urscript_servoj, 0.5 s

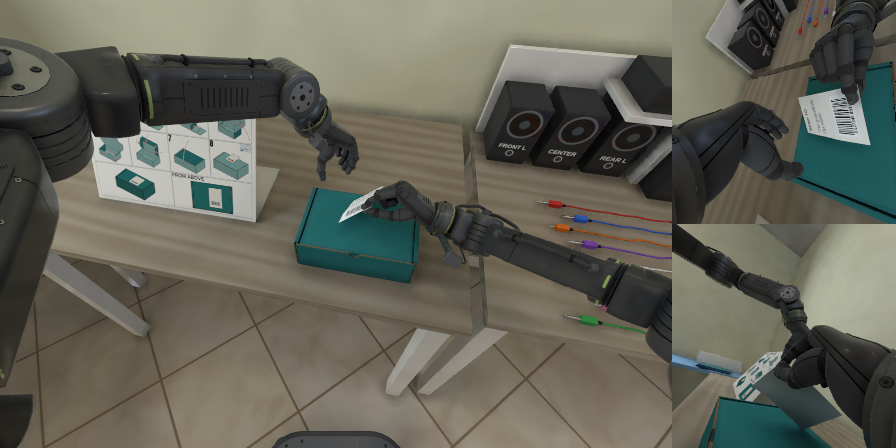R joints 49 48 -79 89 18 42 62, 507 -59 960, 9 92 -39, 39 33 86, 0, tips 13 39 102, 14 46 104, 5 38 53, -8 36 47, -18 35 43. L joints 101 17 -115 75 110 -43 -6, 592 1 973, -8 12 -99, -54 83 14, 44, tips 13 -11 104, 18 -68 105, 4 -68 105, -11 -69 102, -23 -69 92. Torso joints 737. Base. Head 0 52. Camera 131 0 1400, 61 0 -79, 0 -100 0
servoj([0.8628, 0.8391, -1.3727, 1.5531, 0.3149, 0.7387, 1.0850]) # right
rq_move(255) # right
set_thumb([0.013, 0.039, 0.102]) # right
set_index([0.014, 0.046, 0.104]) # right
set_middle([0.005, 0.038, 0.053]) # right
set_ring([-0.008, 0.036, 0.047]) # right
set_little([-0.018, 0.035, 0.043]) # right
servoj([1.7703, 0.2918, -2.0142, 1.3022, 1.9202, -0.7574, -0.1006]) # left
rq_move(117) # left
set_thumb([0.013, -0.011, 0.104]) # left
set_index([0.018, -0.068, 0.105]) # left
set_middle([0.004, -0.068, 0.105]) # left
set_ring([-0.011, -0.069, 0.102]) # left
set_little([-0.023, -0.069, 0.092]) # left
set_torso([0.737])
set_base([0.000, 0.000, 0.0000])
set_head([-0.0005, 0.9064])

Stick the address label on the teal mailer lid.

servoj([0.7941, 0.8295, -1.3756, 1.4897, 0.3059, 0.8182, 1.0405]) # right
set_thumb([0.014, 0.050, 0.098]) # right
set_index([0.018, 0.029, 0.096]) # right
set_ring([-0.009, 0.036, 0.046]) # right
servoj([1.7760, 0.2696, -2.0334, 1.3397, 1.8876, -0.7267, -0.0305]) # left
rq_move(116) # left
set_middle([0.004, -0.067, 0.105]) # left
